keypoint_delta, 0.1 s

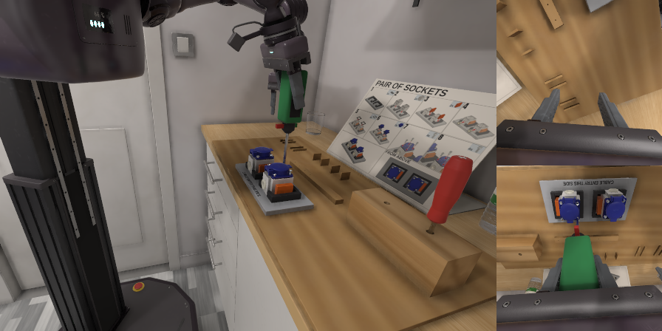R 100 84 541, 32 94 12, -36 0 93, 42. L 126 166 824, 2 100 9, -97 0 23, 60. Base. Camera 317, 2 41 91, 100 -5 0

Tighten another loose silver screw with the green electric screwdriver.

R502501495498500521493500497 L500500500 B500500500
